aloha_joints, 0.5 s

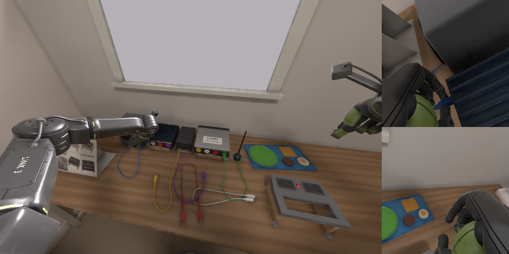R joints 136 65 -111 117 -107 95 -88, 459 -342 1035, 17 4 -98, 71 -70 10, 10, tips 17 29 107, 17 65 108, 6 43 74, -10 40 66, -22 39 59. L joints 92 47 -111 88 -119 89 -38, 537 370 757, 18 -4 -98, 4 -100 5, 0, tips 15 -34 106, 19 -55 109, 7 -45 63, -10 -43 56, -22 -41 51. Torso joints 291. Base. Head 11 38. Camera 101 17 1273, 78 15 -61, 19 -98 0
[1.597, 0.814, -1.936, 1.530, -2.071, 1.560, -0.661, 0.00, 0.015, -0.034, 0.106, 0.019, -0.055, 0.109, 0.007, -0.045, 0.063, -0.010, -0.043, 0.056, -0.022, -0.041, 0.051, 2.368, 1.134, -1.930, 2.045, -1.868, 1.657, -1.539, 0.10, 0.017, 0.029, 0.107, 0.017, 0.065, 0.108, 0.006, 0.043, 0.074, -0.010, 0.040, 0.066, -0.022, 0.039, 0.059, 0.291, 0.000, 0.000, 0.000, 0.196, 0.661]

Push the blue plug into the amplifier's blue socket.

[1.593, 0.785, -1.928, 1.477, -2.069, 1.541, -0.688, 0.00, 0.021, -0.054, 0.093, 0.025, -0.031, 0.091, 0.007, -0.045, 0.063, -0.011, -0.043, 0.056, -0.021, -0.041, 0.051, 2.364, 1.130, -1.932, 2.038, -1.869, 1.653, -1.540, 0.10, 0.017, 0.029, 0.107, 0.017, 0.064, 0.108, 0.006, 0.043, 0.073, -0.010, 0.040, 0.066, -0.021, 0.039, 0.059, 0.291, 0.000, 0.000, 0.000, 0.195, 0.661]
